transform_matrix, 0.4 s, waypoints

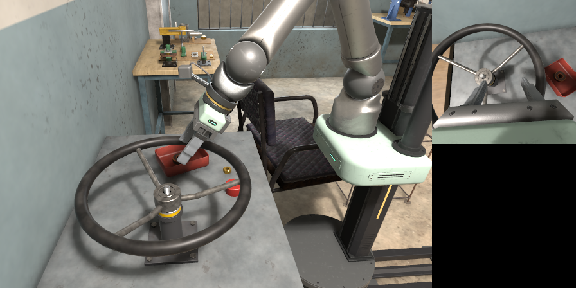R 592 300 230, 56 0 -83, -4 -100 -2, 76. Base. Camera 566 852 589, -6 -84 -54, -100 8 0
matrix: 0.827 -0.035 0.561 0.592 -0.043 -0.999 0.001 0.300 0.560 -0.024 -0.828 0.230; gripper: 0.076
base: 0.000 0.000 0.000

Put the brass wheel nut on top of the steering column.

matrix: 0.930 -0.095 0.356 0.530 -0.102 -0.995 0.001 0.195 0.354 -0.037 -0.934 0.240
